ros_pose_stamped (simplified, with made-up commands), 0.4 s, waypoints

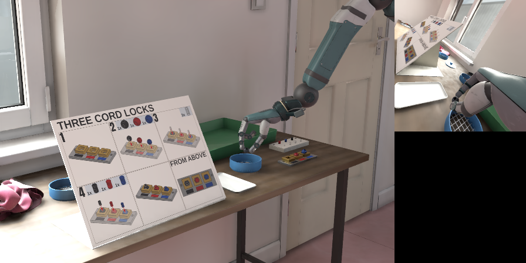R 688 201 87, 29 27 -92, 95 2 31, 6, tips 15 32 125, 16 61 126, 7 44 72. Base. Camera 551 1752 563, 18 -95 -27, -98 -18 0
pose: {position: {x: 0.6881, y: 0.2013, z: 0.0874}, orientation: {x: 0.669, y: 0.715, z: 0.202, w: 0.017}}
gripper: {position: 0.0057}
thumb: {thumb_x: 0.0154, thumb_y: 0.0316, thumb_z: 0.1246}
index: {index_x: 0.0158, index_y: 0.0608, index_z: 0.1259}
middle: {middle_x: 0.0067, middle_y: 0.0438, middle_z: 0.0720}
base: {forward: 0.0000, left: 0.0000, turn_left: 0.000}

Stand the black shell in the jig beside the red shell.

pose: {position: {x: 0.6347, y: 0.1474, z: 0.0891}, orientation: {x: 0.546, y: 0.817, z: 0.080, w: 0.166}}
gripper: {position: 0.0026}
thumb: {thumb_x: 0.0150, thumb_y: 0.0334, thumb_z: 0.1241}
index: {index_x: 0.0163, index_y: 0.0585, index_z: 0.1249}
middle: {middle_x: 0.0066, middle_y: 0.0438, middle_z: 0.0724}
base: {forward: 0.0000, left: 0.0000, turn_left: -0.001}
